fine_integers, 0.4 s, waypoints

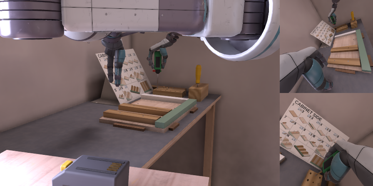R 994 -273 1026, 5 0 -100, 88 48 4, 35, tips 8 28 151, 30 79 154, 7 88 155. L 532 278 1064, 0 0 -100, -91 40 0, 60, tips 21 -18 154, 29 -98 155, 6 -98 154. Base. Camera -450 855 1259, 80 -56 -21, -57 -82 0
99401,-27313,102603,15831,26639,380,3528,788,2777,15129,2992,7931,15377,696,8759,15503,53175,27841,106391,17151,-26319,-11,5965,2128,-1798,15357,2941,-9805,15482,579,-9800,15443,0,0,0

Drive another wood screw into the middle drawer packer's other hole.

99312,-27393,101855,15832,26630,363,1973,1339,6066,14240,2962,6096,14742,669,7339,15026,53141,27851,106370,17150,-26318,-9,5939,2187,-1820,15386,2943,-9785,15481,577,-9782,15438,-3,4,1
